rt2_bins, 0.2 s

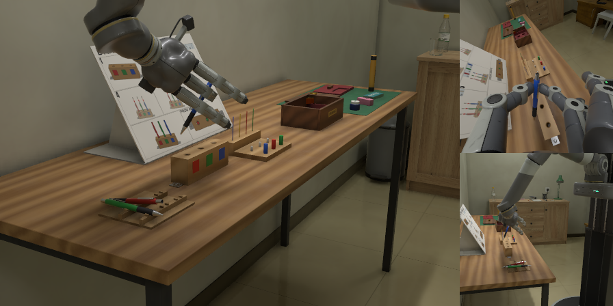R 478 -318 191, -50 -69 -52, -67 69 -28, 5, tips 0 -16 176, 30 95 176, 0 13 177, -30 95 176. Base. Camera 361 893 417, 5 -96 -29, -100 -5 1

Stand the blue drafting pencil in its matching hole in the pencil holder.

0 123 108 127 113 176 143 255 128 128 128 128 128 128 128 128 128 128 128 128 128 128 128
